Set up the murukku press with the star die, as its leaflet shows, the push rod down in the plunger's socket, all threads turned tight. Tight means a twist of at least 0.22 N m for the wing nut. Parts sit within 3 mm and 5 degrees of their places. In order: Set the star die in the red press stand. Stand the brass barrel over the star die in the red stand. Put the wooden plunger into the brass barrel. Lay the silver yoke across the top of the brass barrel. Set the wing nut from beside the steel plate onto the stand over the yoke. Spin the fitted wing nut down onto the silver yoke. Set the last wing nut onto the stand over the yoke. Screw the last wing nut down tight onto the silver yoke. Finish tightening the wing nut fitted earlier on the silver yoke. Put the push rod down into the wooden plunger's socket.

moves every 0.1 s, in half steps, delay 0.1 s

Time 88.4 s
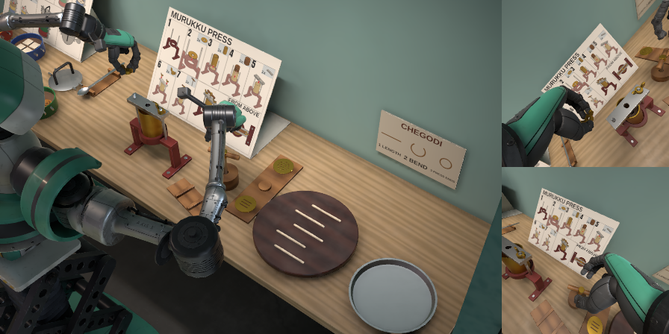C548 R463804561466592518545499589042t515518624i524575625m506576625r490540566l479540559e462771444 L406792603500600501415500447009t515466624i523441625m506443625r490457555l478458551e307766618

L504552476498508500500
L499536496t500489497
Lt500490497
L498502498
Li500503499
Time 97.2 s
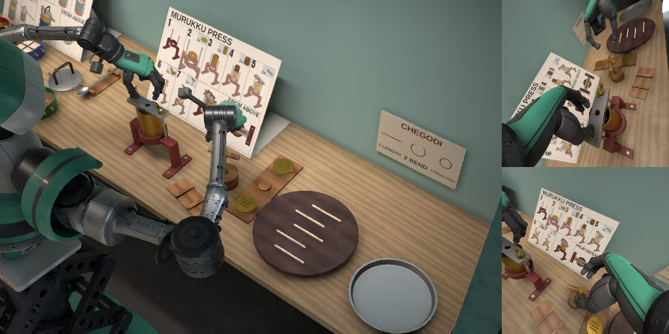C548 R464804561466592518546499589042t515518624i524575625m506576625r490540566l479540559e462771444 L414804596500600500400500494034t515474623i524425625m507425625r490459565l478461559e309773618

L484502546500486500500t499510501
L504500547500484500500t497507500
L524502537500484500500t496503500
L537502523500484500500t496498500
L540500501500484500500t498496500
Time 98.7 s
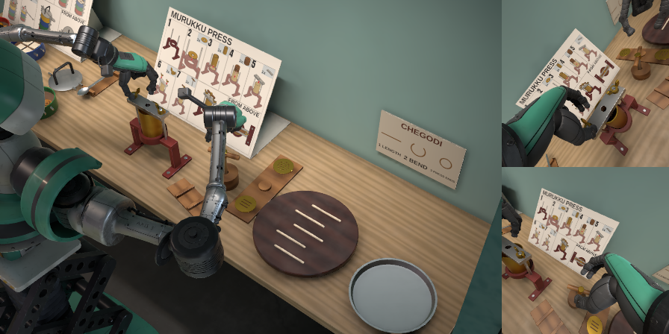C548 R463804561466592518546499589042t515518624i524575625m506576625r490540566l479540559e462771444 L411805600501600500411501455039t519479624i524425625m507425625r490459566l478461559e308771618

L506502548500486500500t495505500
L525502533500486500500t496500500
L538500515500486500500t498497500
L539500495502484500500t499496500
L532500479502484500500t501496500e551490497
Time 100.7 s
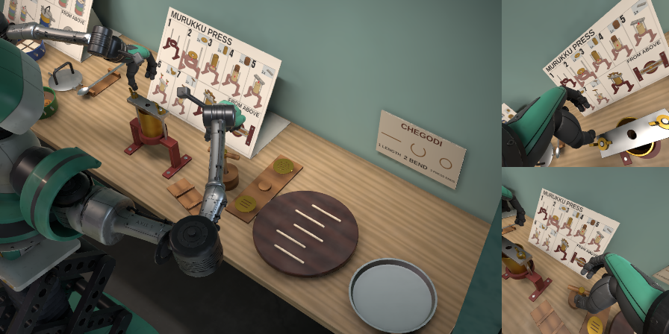C548 R463804561466592518546499589042t515518624i524575625m506576625r490540566l479540559e462771444 L415806610500600500449500414043t513483624i524425625m507425625r490459566l478461559e322768617

L493500458500484500500
L474502463500486500500
L460502473500486500500t501502501
L451502490500484500500t499505501
L450500510500484500500t496507501
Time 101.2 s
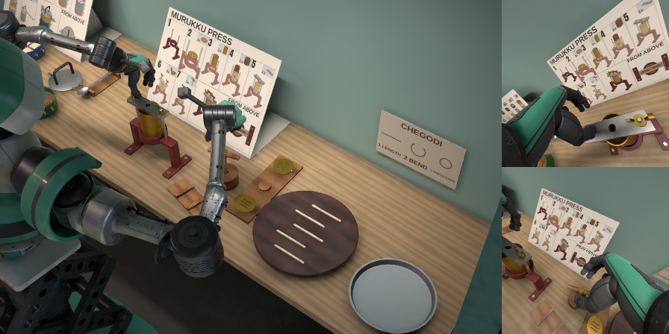C548 R463804561466592518545499589042t515518624i524575625m506576625r490540566l479540559e462771444 L412806602500600500460500409037t518477624i524425625m507425625r490459566l478461559e324768616

L458500529500484500500
L473500542500486502500t494503500
L497502544500486502500t495499500e498496500
L516502539500484500500t496497500
L531500522500484500500t500496500
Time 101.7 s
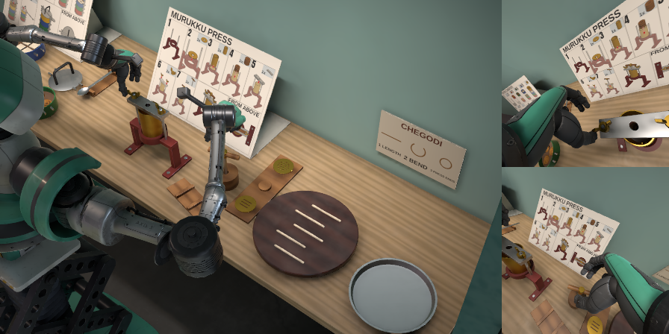C548 R463804561466592518545499589042t515518624i524575625m506576625r490540566l479540559e462771444 L405806610500600500474500403046t511486625i524425625m507425625r490459566l478461559e319768617

L538500502500484500500t503496500
L536500482502486500500t503498500e553484487
L524500468502486498500t503499500e543472487
L506498463e528468489
L492500462500496500500e511474494
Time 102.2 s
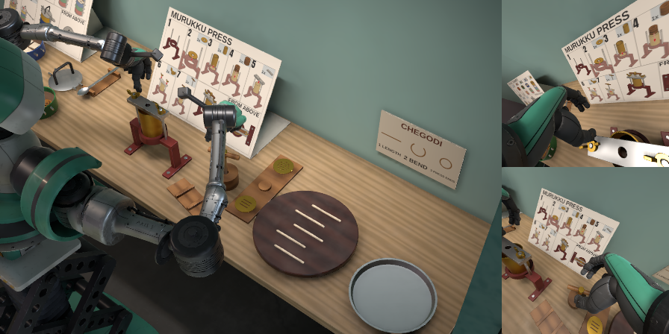C548 R463804561466592518546499589042t515518624i524575625m506576625r490540566l479540559e462771444 L413806609500600500486500401042t514482625i524425625m507425625r490459566l478461559e329765615

L481500468e499470496
L474500475500502500500e484468499
L472500485500514500500t497506500e471484505
L475500492500526500500t495507500e462500510
L480502501500534502500t492506500e458504511
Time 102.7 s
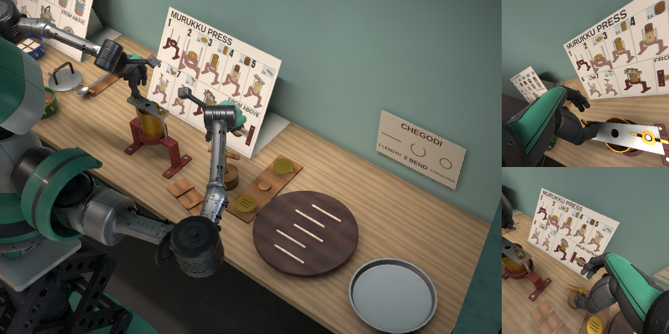C548 R464804561466592518546499589042t515518624i524575625m506576625r490540566l479540559e462771444 L409806603500600501482501402041t520481624i524425625m507425625r490459566l478461559e325758615

L487500506500534502500t493503500
L491500507500522500500t493501500
Lt494499500
L496500499t495498499
Lt496497499
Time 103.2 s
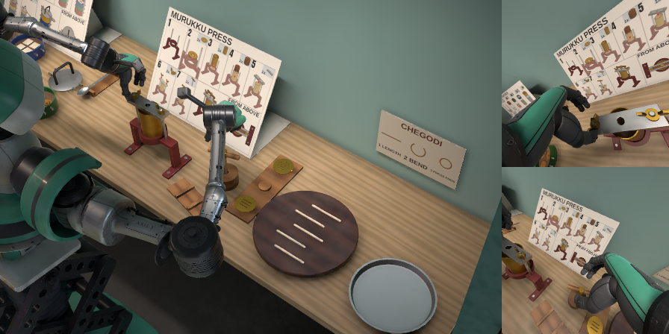C548 R463804561466592518546499589042t515518624i524575625m506576625r490540566l479540559e462771444 L407806604500600501465501406046t515486625i524425625m507425625r490459566l478461559e320758616

Lt497496499
L495500503t497495500
L490500510t498495500
L487500516
L488500520t499495499
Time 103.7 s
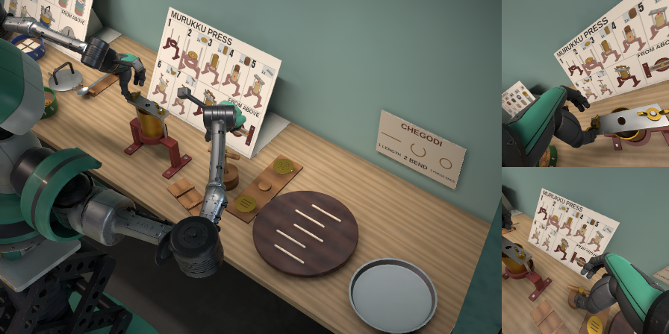C548 R463804561466592518546499589042t515518624i524575625m506576625r490540566l479540559e462771444 L407806605500600501465501406044t513484625i524425625m507425625r490459566l478461559e319758616

L496500522
L505500519t501495499
L508500514t502496500
L505500505t503496500
L502500500500500500500t504497500
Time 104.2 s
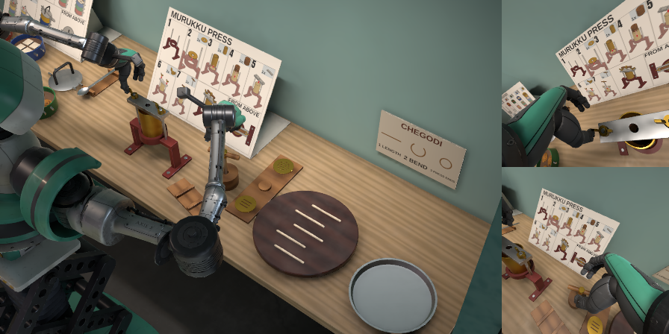C548 R463804561466592518545499589042t515518624i524575625m506576625r490540566l479540559e462771444 L406806610500600500465500406041t511481624i524425625m507425625r490459566l478461559e316759617

Lt504498500
Lt504498500
Lt505499501
L506500503
L513500508
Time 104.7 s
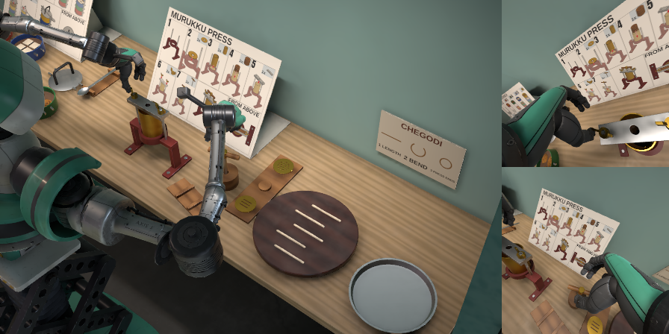C548 R463804561466592518545499589042t515518624i524575625m506576625r490540566l479540559e462771444 L407806610500600500465500407040t513480624i524425625m507425625r490459566l478461559e317759617

L519500507t504500500
L520500501t504500500
L519500497
L517500493500500500500
L516500487
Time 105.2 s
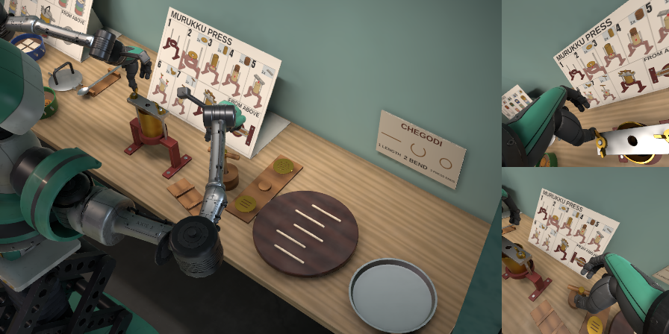C548 R463804561466592518546499589042t515518624i524575625m506576625r490540566l479540559e462771444 L411806611500600500465500407041t516481625i524425625m507425625r490459566l478461559e320759616

L513500482
L507500485t502500499
hold
Lt502502500
Lt502504500
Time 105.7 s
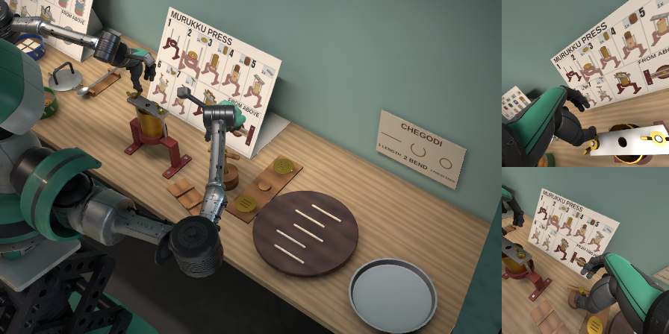C548 R463804561466592518545499589042t515518624i524575625m506576625r490540566l479540559e462771444 L414806609500600500464500407039t516479624i524425625m507425625r490459566l478461559e323759616

Lt501504501
L501500492t501505501
L505500485
L501500480t501505500
L498500477
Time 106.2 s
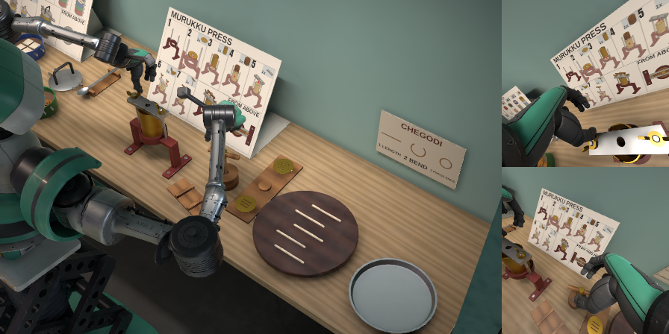C548 R463804561466592518546499589042t515518624i524575625m506576625r490540566l479540559e462771444 L414806608500600500464500407041t515480624i524425625m507425625r490459566l478461559e324759615

L492500476e507494497
L488502478
L483502481t500506501
L478502486
Lt498505501
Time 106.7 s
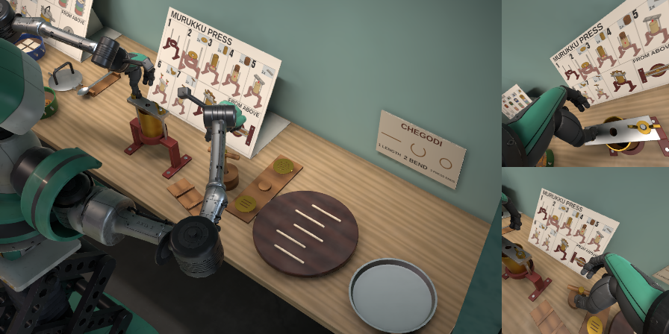C548 R463804561466592518546499589042t515518624i524575625m506576625r490540566l479540559e462771444 L413806604500600500465500406041t518481624i524425625m507425625r490459566l478461559e325758615

L489500496t497504500
Lt496502500
Lt495502500
Lt495501500
Lt495500500
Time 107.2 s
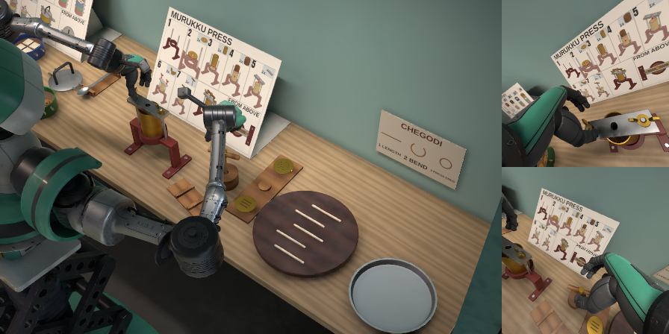C548 R463804561466592518546499589042t515518624i524575625m506576625r490540566l479540559e462771444 L411806603500600500465500406045t517484625i524425625m507425625r490459566l478461559e323758615

hold
Lt495499499
hold
L492500499t495498499
L484500499
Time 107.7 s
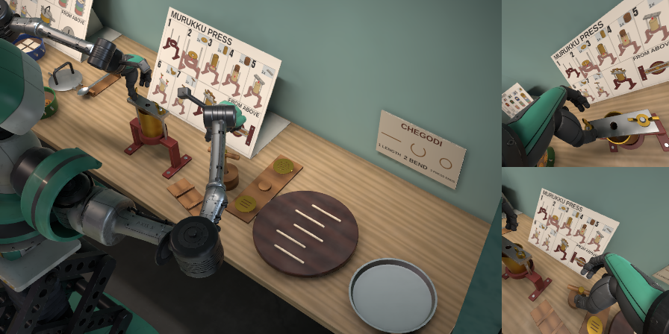C548 R463804561466592518546499589042t515518624i524575625m506576625r490540566l479540559e462771444 L411806603500600500465500406044t516484625i524425625m507425625r490459566l478461559e324758615

L478500500
L475500504t495498499
L478500510t494498499
L481500515
L487500514t496497500
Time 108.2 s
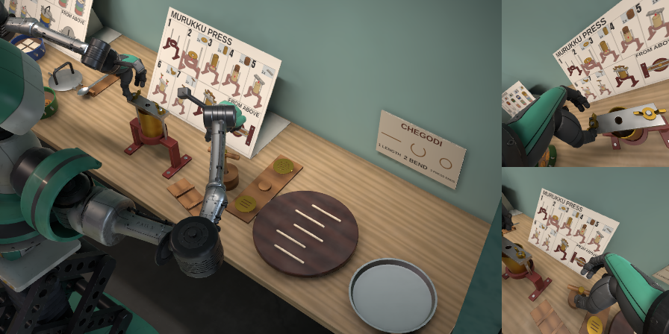C548 R463804561466592518545499589042t515518624i524575625m506576625r490540566l479540559e462771444 L407806603500600500465500406043t515483624i524425625m507425625r490459566l478461559e320759616

hold
L497500504t499496500
Lt500496500
Lt501496500
hold
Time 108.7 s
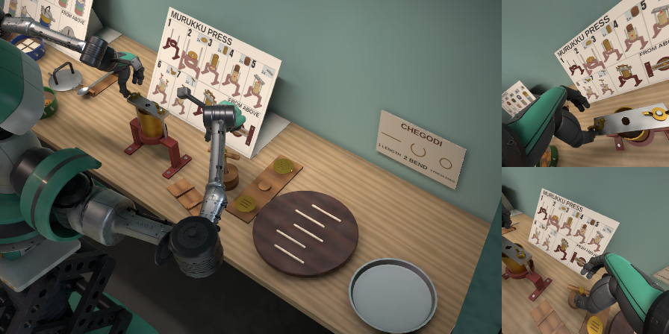C548 R463804561466592518545499589042t515518624i524575625m506576625r490540566l479540559e462771444 L406806606500600500465500406043t512483624i524425625m507425625r490459566l478461559e318759616

Lt502496500
Lt502496500
L498500502t503496500
L498500510
L497500518
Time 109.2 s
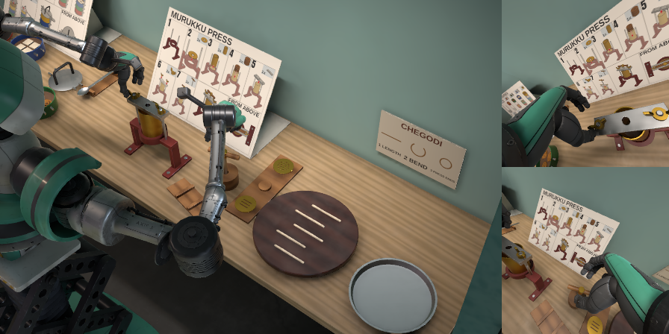C548 R463804561466592518545499589042t515518624i524575625m506576625r490540566l479540559e462771444 L406806606500600500465500406042t513482625i524425625m507425625r490459566l478461559e317759617

L501500520t502496499
L507500519
L512500514
L515500509
hold
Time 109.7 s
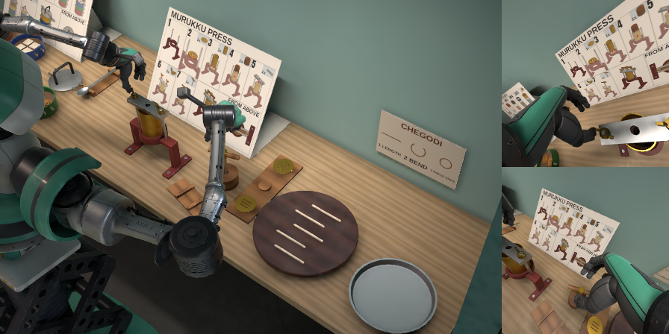C548 R463804561466592518545499589042t515518624i524575625m506576625r490540566l479540559e462771444 L407806611500600500465500406041t514480624i524425625m507425625r490459566l478461559e317760617

Lt502498500
Lt502499500
hold
L502500498
L510500502t502500500
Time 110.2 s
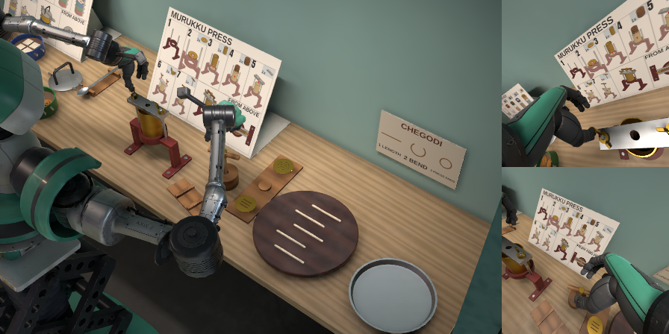C548 R463804561466592518545499589042t515518624i524575625m506576625r490540566l479540559e462771444 L408806611500600500464500407040t515480624i524425625m507425625r490459566l478461559e318760617

L516500501
L519500497t502500501
L520500491e525494494
L516500487
L513500482t503500500
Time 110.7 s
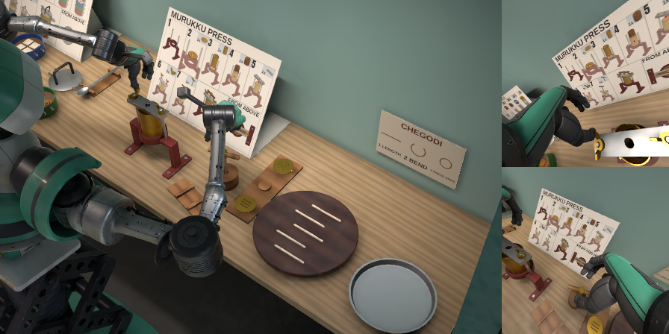C548 R463804561466592518545499589042t515518624i524575625m506576625r490540566l479540559e462770444 L413806610500600500464500407041t514481625i524425625m507425625r490459566l478461559e322759616

L508502479
L503500480
L500500486t503503500
hold
Lt503505500
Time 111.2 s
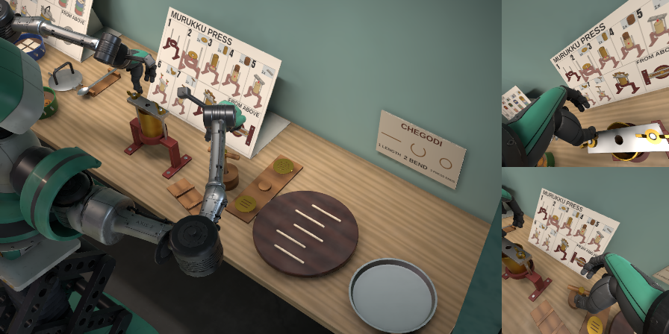C548 R463804561466592518545499589042t515518624i524575625m506576625r490540566l479540559e462770444 L414806608500600500464500407039t515478624i524425625m507425625r490459566l478461559e324759615

hold
Lt502506501
hold
Lt501506501
hold
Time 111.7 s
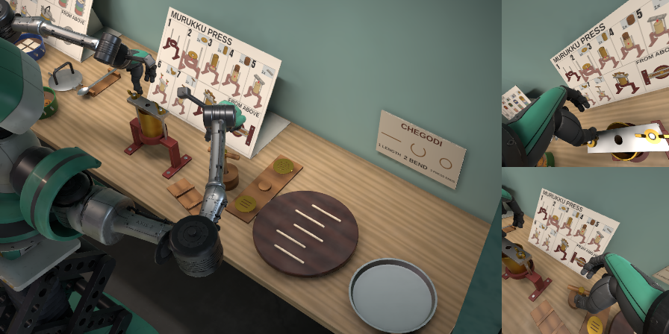C548 R463804561466592518546499589042t515518624i524575625m506576625r490540566l479540559e462770444 L414806608500600500465500407041t516481625i524425625m507425625r490459566l478461559e324759615

hold
Lt501505500
L497502493
L498502487
L497502481
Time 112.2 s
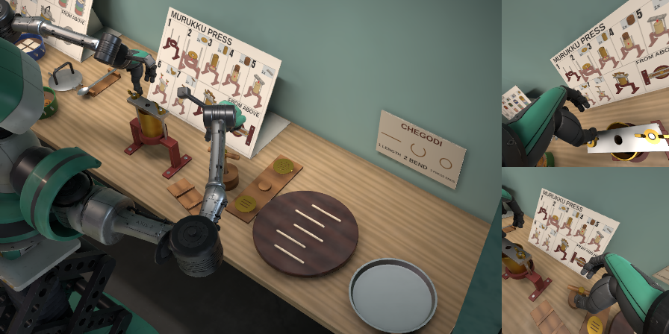C548 R463804561466592518546499589042t515518624i524575625m506576625r490540566l479540559e462770444 L414806607500600500465500406041t516481624i524425625m507425625r490459566l478461559e324759615

L492500478t500506500
L486500477
L481500481
L478502486t498506500
L475502492t497506500
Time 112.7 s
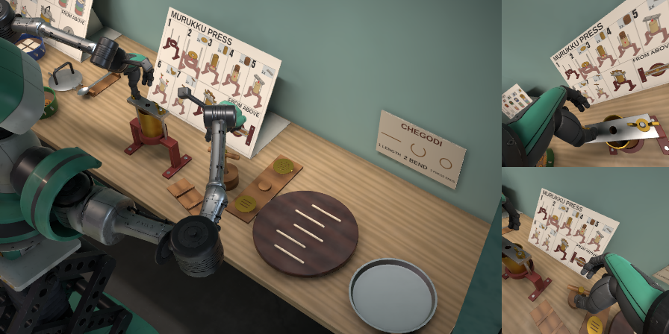C548 R463804561466592518546499589042t515518624i524575625m506576625r490540566l479540559e462770444 L412806603500600500465500406042t518481624i524425625m507425625r490459566l478461559e324759615

L478502496t495506500
L484500499
Lt493504500
L492500499
Lt491503500
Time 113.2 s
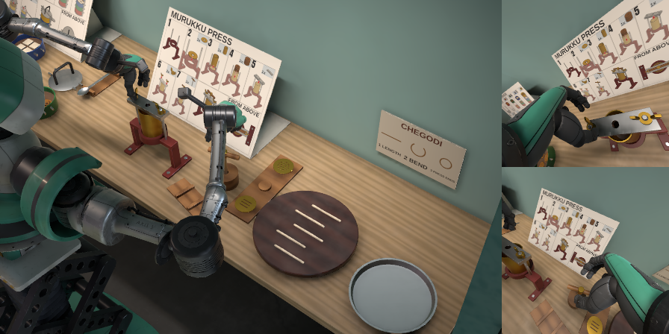C548 R464804561466592518546499589042t515518624i524575625m506576625r490540566l479540559e462770444 L410806603500600500465500406044t519484624i524425625m507425625r490459566l478461559e322759616

Lt490502500
L490502500500510500500t490502500
L489502504500520500500t489502500
L486502508500526500500t489501499
L488504512500528502500t488500499
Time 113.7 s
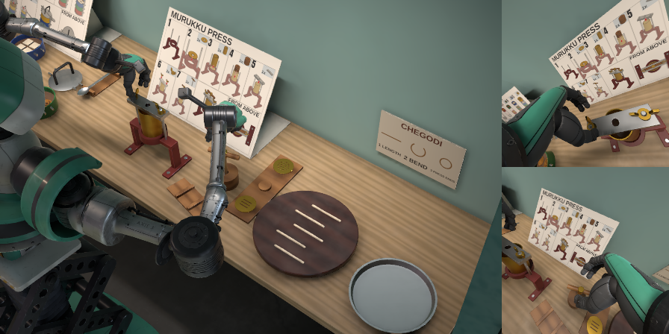C548 R464804561466592518546499589042t515518624i524575625m506576625r490540566l479540559e462770444 L410806603501600500457500410045t519484625i524425625m507425625r490459566l478461559e320759616

L489504514500530502500
L489504514500530500500t486498499e467508504
L489504516500530500500t484496498e465506504
L491506519502530500500t482494498e471510503
L491506519502522500500t480493498e477506502
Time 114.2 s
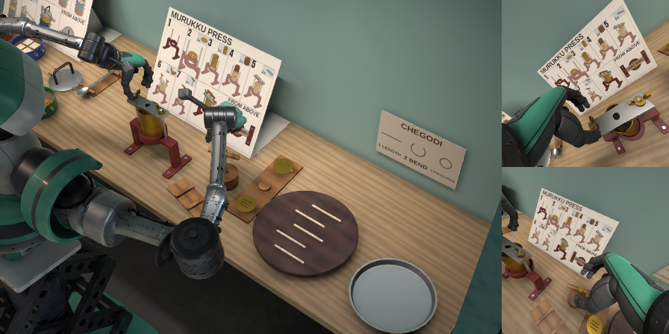C548 R464804560466592518546499589042t515518624i524575625m506576625r490540566l479540559e462771444 L411806604500600500435500424049t522488625i524425625m507425625r490459566l478461559e312761617

Lt479491498e486506502
Lt478489497
Lt477488497
L489506518502504500500t476486496
L491506519502514500500t476485496
L495506519502530500500t475484495
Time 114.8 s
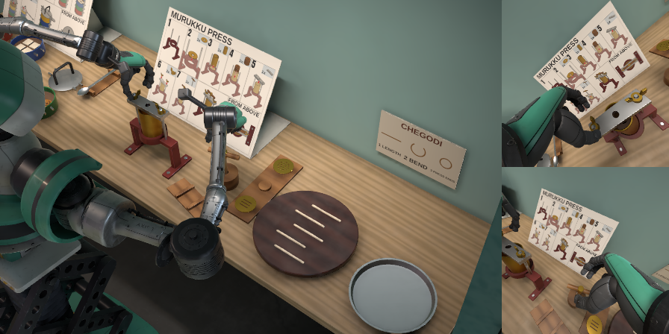C548 R464804560466592518546499589042t515518624i524575625m506576625r490540566l479540559e462771444 L411806604500600500431500428048t522488625i524425625m507425625r490459566l478461559e311761617

L498506522500540500500t476483495
L500506524500542500500t476482495
L500506526502532500500t475481495
Lt475479494
Lt475478494
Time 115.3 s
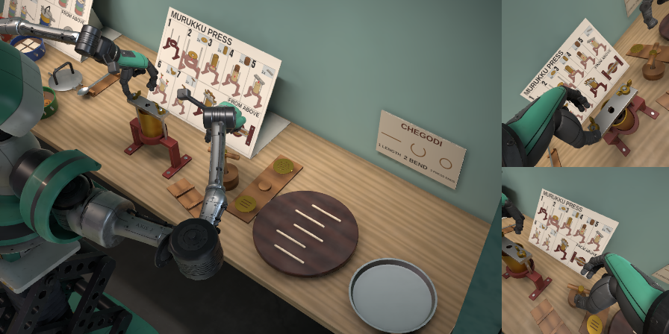C548 R463804560466592519546499589042t515518624i524575625m506576625r490540566l479540559e462771444 L412806603500600499414499449049t522488625i524425625m507425625r490459566l478461559e308763618

Lt476477494
Lt476476494
L495506530502514498500t476475494
L497506528502528498500t477474494
L498506526502538500500t477474493
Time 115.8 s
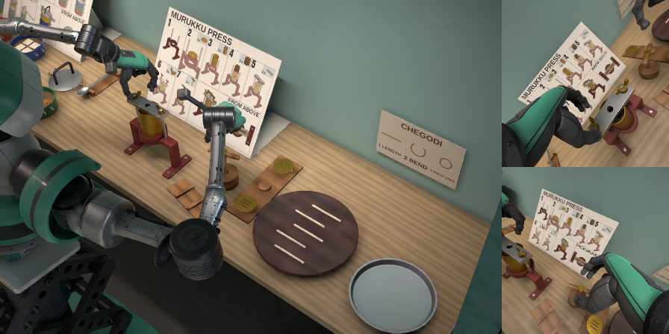C548 R463804560466592519546499589042t515518624i524575625m506576625r490540566l479540559e462771444 L412806603500600499411500454048t522488625i524425625m507425625r490459566l478461559e308763618

L500506526502540500500t477473493
L501506529500530498500
L501506533500516498500t477474493
hold
hold
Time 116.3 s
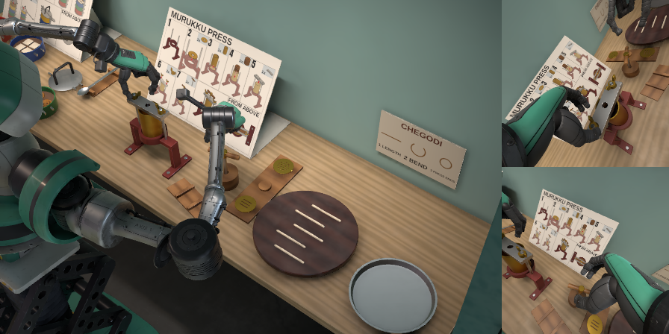C548 R463803560466592519545499589042t515518624i524575625m506576625r490540566l479540559e462771444 L412806601500600499404500474044t524484625i524425625m507425625r490459566l478461559e305765618

L498506534t477474493
L494506535
L492506535
L494506535
L496506536
hold
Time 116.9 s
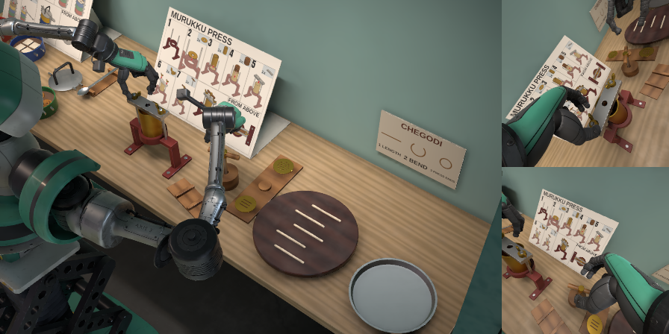C548 R463804560466592519546499589042t515518624i524575625m506576625r490540566l479540559e462771444 L411806601500600499403500474040t525480624i524425625m507425625r490459566l478461559e304765618

Lt475479493
Lt475480493
L499506532t475481493
L501504516e502498500
L504500499t474482494e510492500
L506496489t476483494
L508490489t479484494
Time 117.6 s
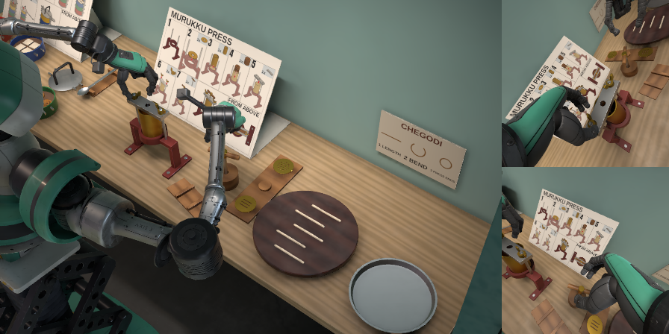C548 R463804560466592518545499589042t515518624i524575625m506576625r490540566l479540559e462771444 L411806600500600499403500474039t519478624i524425625m507425625r490459566l478461559e305764618

L505472495t483485494
L506448501t487487495
L508436501502496500500t489491496
L512440490500488500500t508510503
L522466477500478500500t512515505
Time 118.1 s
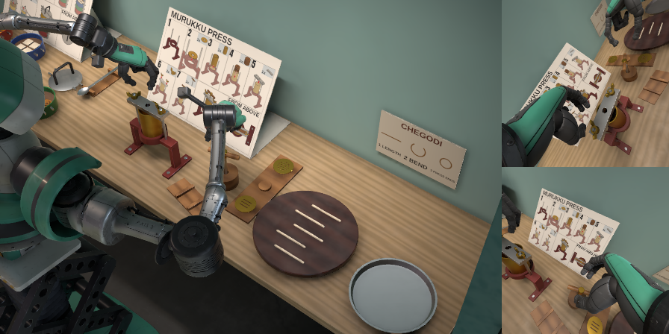C548 R463804561466592518545499589042t515518624i524575625m506576625r490540566l479540559e462771444 L413798598500600500404500473025t499465619i524425625m507425625r490459566l478461559e307761617

L531496471502470500500t513514504e558476492
L538516468502466500500t509508502e567480489
L538518470500464500500e567484487
L538520470500464500500
L533518471502466500500
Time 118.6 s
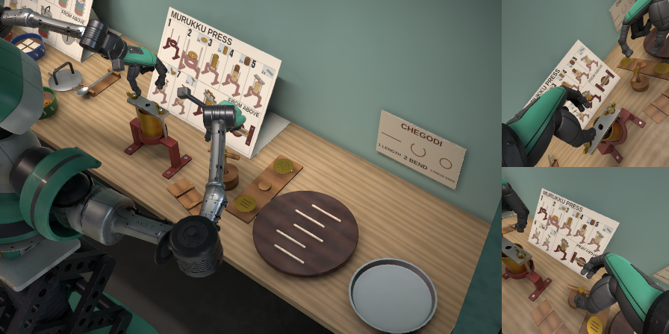C548 R463804561466592518546499589042t515518624i524575625m506576625r490540566l479540559e462770444 L421795592500600500414500450042t515481624i524425625m507425625r490459566l478461559e321754615

L529512474502472498500
L519510481500480498500
L508506489500490500500
L501502496500496500500
hold
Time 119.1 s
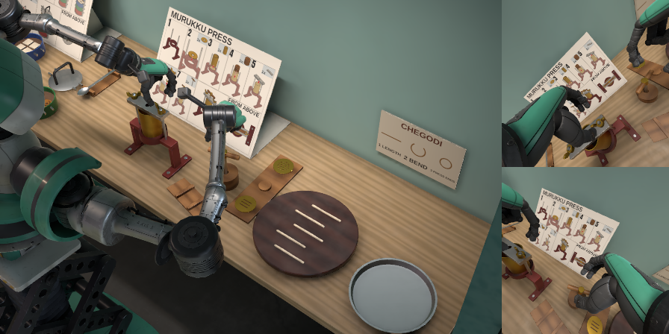C548 R463804561466592518545499589042t515518624i524575625m506576625r490540566l479540559e462771444 L428799586500600500427500432042t515482624i524425625m507425625r490459566l478461559e333753611

hold
L500514500
L502530500
L500536500
L500532502
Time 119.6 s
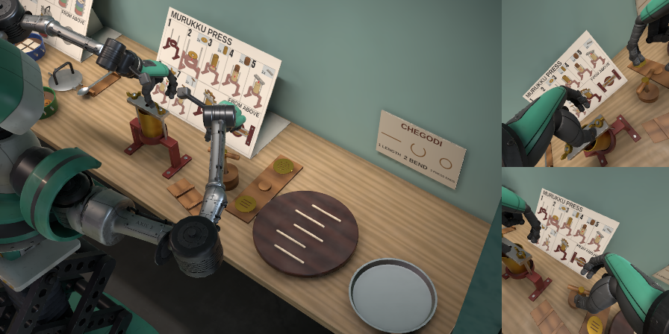C548 R463804561466592518546499589042t515518624i524575625m506576625r490540566l479540559e462771444 L428802587500600500427500432042t515482624i524425625m507425625r490459566l478461559e334755612

L496522510
L495510517500502500500
L501502520500508500500
L507500519500514500500
L513500516500518500500e493502503
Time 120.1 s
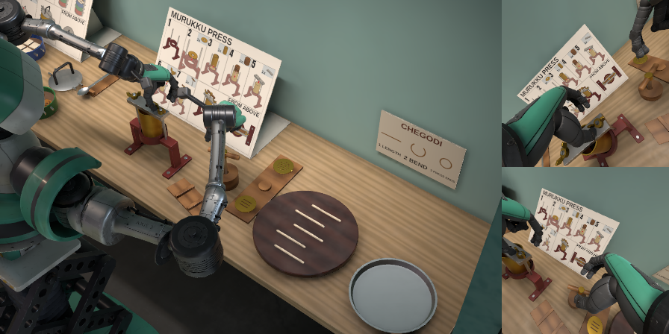C548 R463804561466592518546499589042t515518624i524575625m506576625r490540566l479540559e462771444 L428806590500600500424500435044t516483624i524425625m507425625r490459566l478461559e332757613

L520500514500520498500t498496500e502506500
L525500508500520498500t497492500e508510499
L528500505500520498500t497488499e513512498
L527502497500520500500t497483499e515508496
L526500492500518500500t499480499
